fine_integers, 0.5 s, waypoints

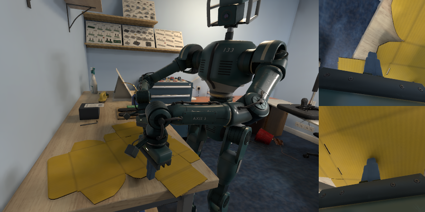R 467 -62 895, 3 28 -96, -6 -96 -28, 0. L 596 140 918, 0 -10 -100, -5 -99 10, 0. Base. Camera 840 460 1267, -61 -74 -29, -78 62 5
46731,-6188,89495,-28601,881,-278,0,59583,13968,91780,30420,-824,5,0,0,0,0

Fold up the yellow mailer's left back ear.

46645,-5969,87925,-28590,874,-183,0,59354,7200,95003,28861,-817,-88,0,7,-12,-5
